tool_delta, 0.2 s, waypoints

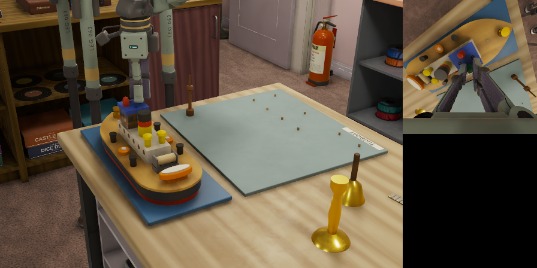R -139 433 1043, 0 100 0, 3 0 100, 12. Base. Camera 587, 0 46 89, 100 0 0

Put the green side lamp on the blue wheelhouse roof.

R500500504500500500495 B500500500
